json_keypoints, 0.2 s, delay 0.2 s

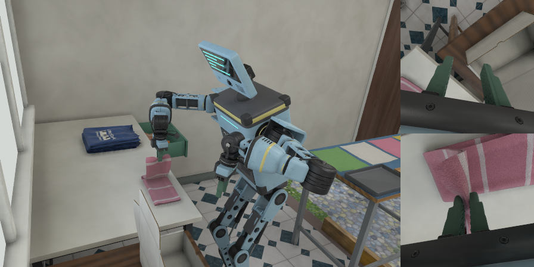R 438 -167 969, 1 -7 -100, 1 100 -7, 9. L 353 336 1069, 15 0 -99, 76 64 11, 41. Base. Camera 894 1233 1769, -40 -82 -40, -91 41 6
{"right": {"points": [436.8, -159.2, 1089.1, 437.7, -181.7, 970.4, 437.9, -152.6, 968.4]}, "left": {"points": [335.3, 336.1, 1187.8, 375.9, 355.6, 1072.5, 329.7, 316.2, 1065.7]}, "base": [0.0, 0.0, 0.000]}

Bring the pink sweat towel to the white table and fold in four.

{"right": {"points": [436.9, -160.3, 1089.0, 437.7, -180.8, 970.1, 437.9, -155.9, 968.4]}, "left": {"points": [335.4, 334.9, 1188.1, 376.0, 354.5, 1072.8, 329.7, 315.1, 1066.0]}, "base": [0.0, 28.7, -0.001]}
